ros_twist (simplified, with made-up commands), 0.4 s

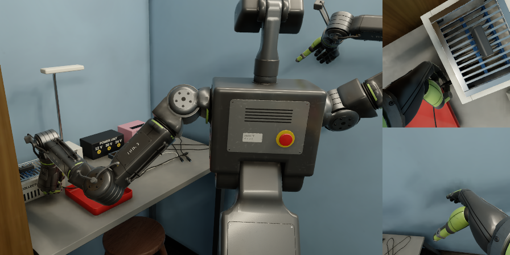R 322 -208 497, 60 44 -67, 64 -77 7, 96, tips 15 -12 123, 21 106 124, 4 106 125, -13 107 122, -28 104 102. L 157 675 26, 66 -22 -72, 60 -42 68, 0, tips 19 -37 106, 19 -56 108, 6 -46 63, -10 -43 55, -22 -42 50. Base. Camera -836 171 624, 94 3 -33, 4 -100 2

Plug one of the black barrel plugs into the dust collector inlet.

right_twist: {linear: {x: 0.000, y: -0.002, z: 0.000}, angular: {x: 0.00, y: 0.00, z: 0.00}}
right_gripper: {position: 0.096}
right_thumb: {thumb_x: 0.000, thumb_y: 0.000, thumb_z: 0.000}
right_index: {index_x: 0.000, index_y: 0.000, index_z: 0.000}
right_middle: {middle_x: 0.000, middle_y: 0.000, middle_z: 0.000}
right_ring: {ring_x: 0.000, ring_y: 0.000, ring_z: 0.000}
right_little: {little_x: 0.000, little_y: 0.000, little_z: 0.000}
left_twist: {linear: {x: 0.011, y: 0.011, z: 0.004}, angular: {x: 0.00, y: 0.00, z: 0.00}}
left_gripper: {position: 0.001}
left_thumb: {thumb_x: 0.000, thumb_y: 0.000, thumb_z: 0.000}
left_index: {index_x: 0.000, index_y: 0.000, index_z: 0.000}
left_middle: {middle_x: 0.000, middle_y: 0.000, middle_z: 0.000}
left_ring: {ring_x: 0.000, ring_y: 0.000, ring_z: 0.000}
left_little: {little_x: 0.000, little_y: 0.000, little_z: 0.000}
cmd_vel: {linear: {x: 0.000, y: 0.000}, angular: {z: 0.002}}
